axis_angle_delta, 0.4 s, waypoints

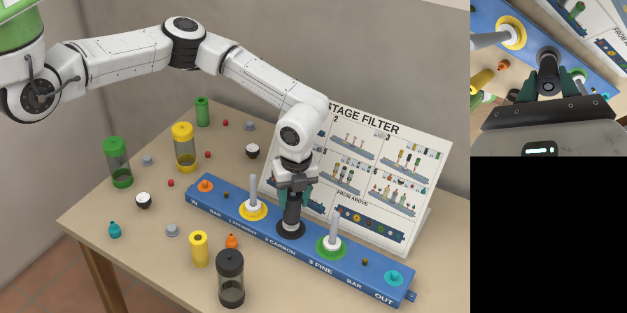R 607 -426 133, 0 0 -100, 61 -79 0, 42. Base. Camera -144 -689 1002, 65 35 -68, 45 -89 -3

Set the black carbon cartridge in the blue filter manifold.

position: -0.1 0.0 -1.4; rotation: 0.20 -0.97 -0.11 0.4; gripper: 5.7
base: 0.0 0.0 0.0
